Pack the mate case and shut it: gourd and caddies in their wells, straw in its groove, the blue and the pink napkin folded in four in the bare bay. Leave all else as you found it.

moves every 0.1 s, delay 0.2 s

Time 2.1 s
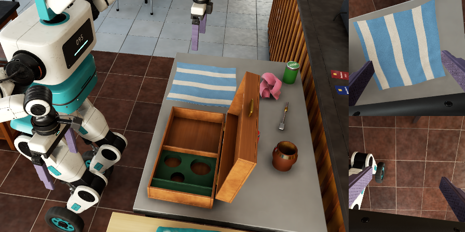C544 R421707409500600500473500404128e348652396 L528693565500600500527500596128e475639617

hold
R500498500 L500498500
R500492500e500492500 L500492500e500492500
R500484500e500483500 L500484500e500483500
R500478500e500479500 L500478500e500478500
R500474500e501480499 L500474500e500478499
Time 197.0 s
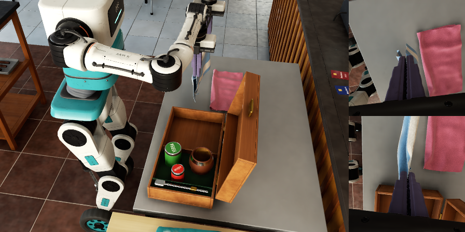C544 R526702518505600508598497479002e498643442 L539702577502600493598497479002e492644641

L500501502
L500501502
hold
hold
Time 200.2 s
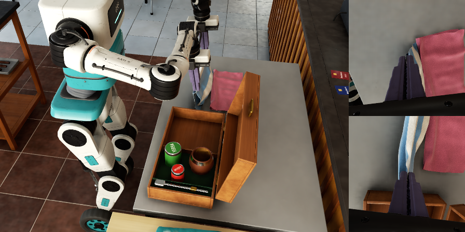C544 R524720518518598504597483480002e497650442 L536720578516599494597484481002e488651645

R466528507498500491500 L467528509498500491500
R466528507498500492500 L467528509498500491500e470503517
R468526507498500492500 L468526508499500492500e474501515
R471523506498500493510 L471522507499500493510
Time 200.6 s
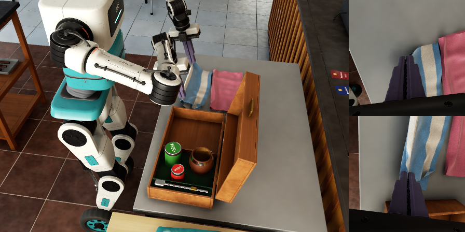C544 R510733521531595501593469481002e496658445 L523733581529595491593470481002e475654654

R481514504499501495500 L481513505499500495500
R492505501500501498523 L492505503500500498523
R498500500500500500500 L497501501
R498498500 L497498500500500501500
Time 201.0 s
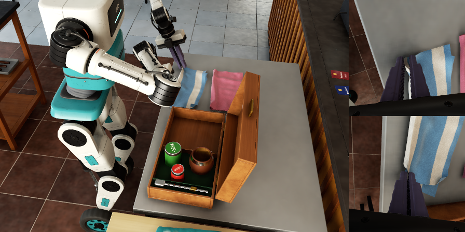C544 R501740523540592499590460481013e496666452 L513740583538592490590460482021e466655658

R495489503500499502500 L495490501500500503500
R492481504501500504500 L494481500500501504500
R492480506502504505500 L497480497502504505500
R493483507503508505506 L503483494503507505507
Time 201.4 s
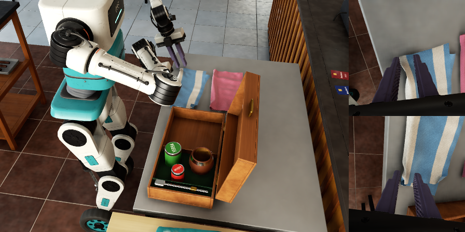C544 R499737523538592500591462482025e496665452 L512737584536593490591463482025e465654659

R496487509505512506500 L509487490504512506500
R497491509506515506511 L514490487505516506511
R497492510506517506500e500503506 L518492485505517506500
R497492511506517505504 L519492484505517507504
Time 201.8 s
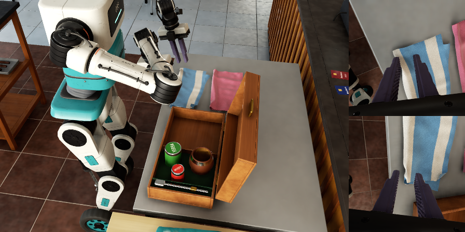C544 R497730526530595500590471467036e497665454 L514730580527596490590472467029e469652657

R499492511506517505500 L519492485505517506500
R499493511506516506504 L518492485505517506504e529496478
R499494512506516506500 L518493485505516506500
R500494513506517505504 L518493485505516506505
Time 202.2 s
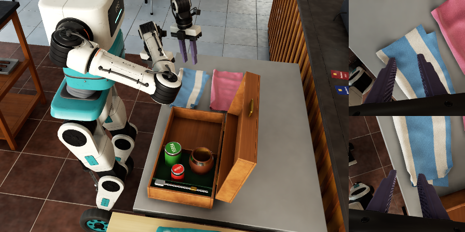C544 R496727531522597502580483443044e497667456 L522727574514599492580484443044e482653649

R501495513506517505500 L515494484505517506500
R502496513506516505503 L513495483505517505500
R504497512505517503500 L510497483504517503500
R506498512503518500500 L508498485502518502504
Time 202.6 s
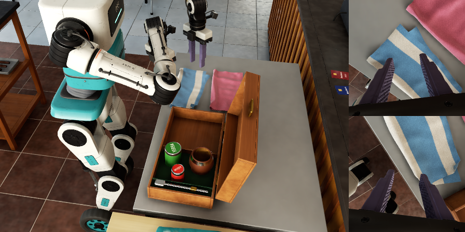C544 R496724537515599506564495423051e496670459 L529724567503600497564496423049e494651638

R507498512502518498500 L506499488501518501500
R508498511501518497503e503496515 L504500488500518500500
R508500510501518496500e504493515 L503501488500518500500
R509500511501518496500e504492516 L503501488500518500503
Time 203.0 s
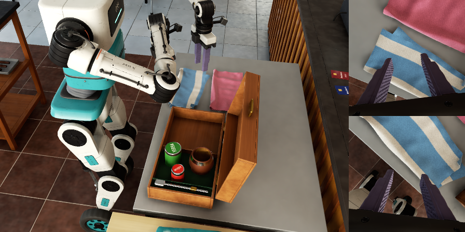C544 R498723542516598506541499409054e495672464 L532723561500600501541501409053e501651629

R509501511501518496500e502495518 L502501487499518500500
R510501511501518496504e502494518 L502501487499518499500
R511502511501518496500e501495519 L501501486500518499500
R511502512501518496500e500495519 L500502486500518500504
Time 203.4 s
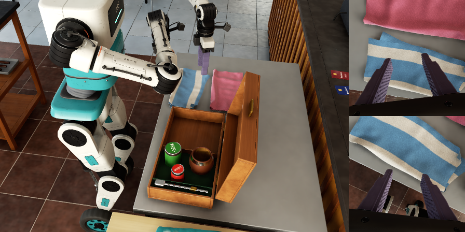C544 R502724547523597502514498401058e496669471 L534723555499600500514500401056e504651624

R510502512501518497500e499495520 L500502486500518500500
R510501510501516497500 L500502487500517500500
R506500506500510498500 L500501492500511500500
R502500502500503499503 L500500497
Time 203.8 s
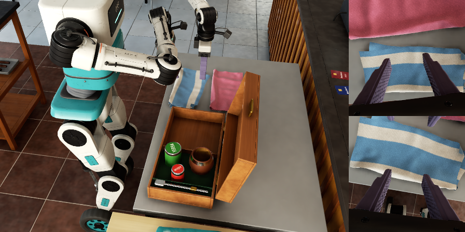C544 R507724552528596495486499401058e496667479 L534724549500600501486500401060e506651619

hold
hold
hold
hold
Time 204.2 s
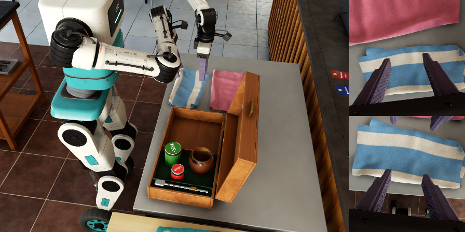C544 R508724553529596494480500402061e496667482 L534724548500600501480500402060e507652617

hold
R505502487500494503496 L502502507500500504486
R509504474500487505492 L504505515501500509470
R512504467500484506500 L505506518502500511500
R513504466500483507488 L504506518503500512470
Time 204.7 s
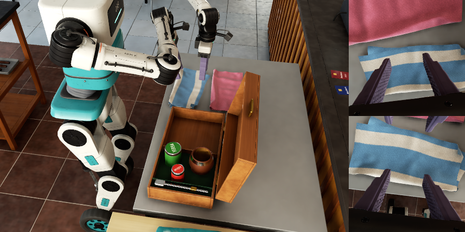C544 R509725549527596495487499401061e496667480 L534725550496600501480500402056e507652618

R513504466500483507500 L504506518503500512500
R512505466499484507497 L504507518503500511485
R512507466499484507500 L503508517503500511500
R513509468499483507500 L504509517503500511500
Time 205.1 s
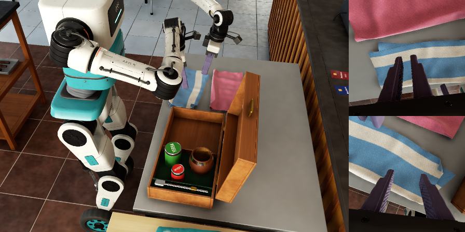C544 R515727534517598501513499401046e497666461 L536728558478597504480500402004e507653616

R513513471498483508500 L505515516503500511500
R512517475497484508500 L506520516503500511500
R510520480497487506500e499498494 L506522513502500510500
R508520485498490504500e499501497 L504519509501500507500
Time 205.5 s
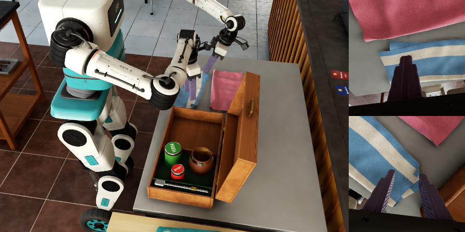C544 R520732521506600502537500407046e495665448 L538733565461592508481500402000e509656610

R505518492499494502500 L502514505501500503500
R501516498500498500488 L501509502
R500510501 L500505500
R500504500500500500477 L500502500
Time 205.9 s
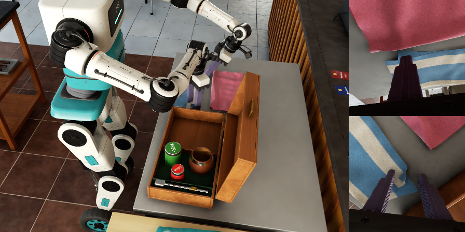C544 R523740516500600500549500413046e494666446 L539740569452588509481499402000e510661601

R500500500 L501501500
R500500500500500500476
L500501500
R500500500500500500488 L500502500
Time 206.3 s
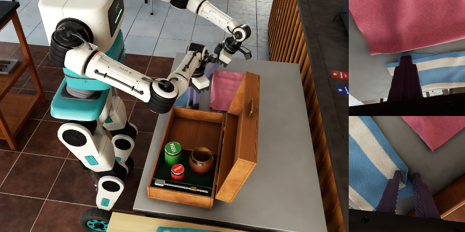C544 R523742516500600500549500413013e494668447 L539741569453588509481500402000e510661601

hold
hold
L500503500
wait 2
R500500499504500502500 L500503503
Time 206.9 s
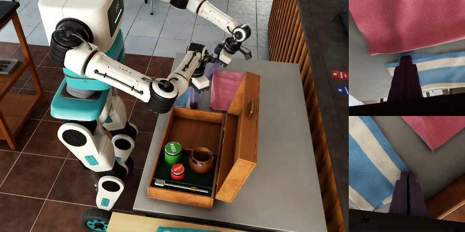C544 R523742516500600500549500413002e494668447 L539741569453588509481500402000e510661600

R500499498508500504500 L501503506
R500499498510500506500 L502503508
R500499499510500506500 L502503508
R500499498510501506500 L501503509
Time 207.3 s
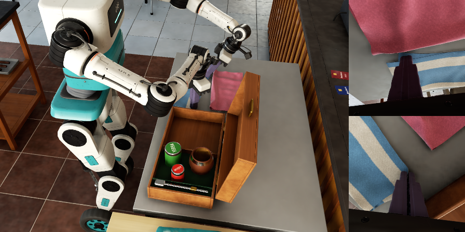C544 R523741515496600508549509413002e493668444 L540741570453588509480499402000e510661601

R500498498510500505500 L501503509
R500498498511500505500 L502503509
R501499498510500505500 L502503509
R500500498506500504500
